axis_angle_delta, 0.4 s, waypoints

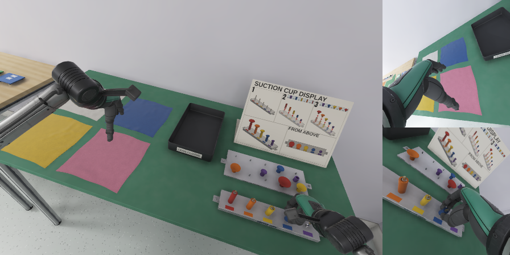R 427 -379 46, 6 -1 -100, 95 -32 6, 7, tips 14 33 124, 25 53 125, 5 56 125, -10 43 55, -22 42 51. L 623 192 228, 0 0 -100, -100 -1 0, 96, tips 15 12 123, 21 -106 124, 4 -106 125, -13 -107 122, -28 -104 102. Base. Camera 191 21 619, 74 -11 -67, -4 -99 11

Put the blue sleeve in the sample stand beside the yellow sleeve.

right position: 0.0 0.0 -0.2; gripper: 0.0; thumb: 0.2 2.3 -0.9; index: -0.4 -1.2 -0.6; middle: 0.0 -1.1 -0.6; ring: 0.0 0.0 0.0; little: 0.0 0.0 0.0
left position: 0.0 0.0 0.0
